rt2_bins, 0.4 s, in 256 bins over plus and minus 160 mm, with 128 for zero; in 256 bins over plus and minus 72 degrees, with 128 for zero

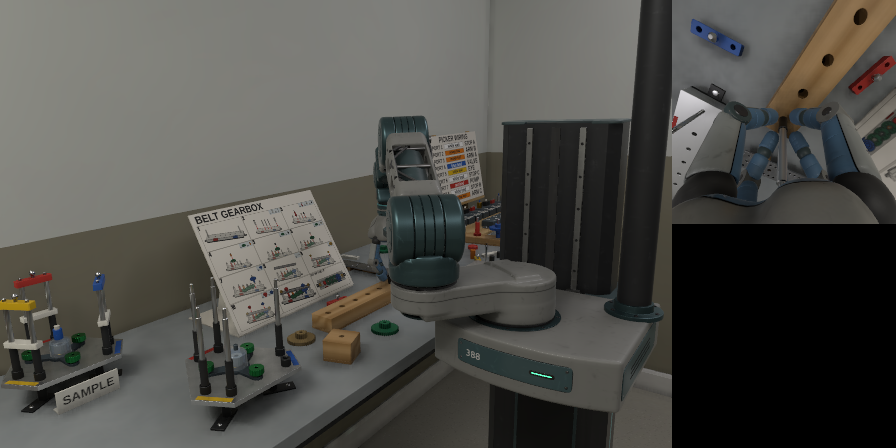R -180 -428 64, 0 0 -100, -20 -98 0, 28, tips 0 -24 157, 23 0 158, 0 24 157, -23 0 158. Base. Camera 901 335 492, -74 -64 -22, -65 76 -4

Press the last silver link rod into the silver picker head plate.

0 127 129 128 128 128 128 226 128 132 128 124 128 128 128 124 128 132 128 128 128 128 128
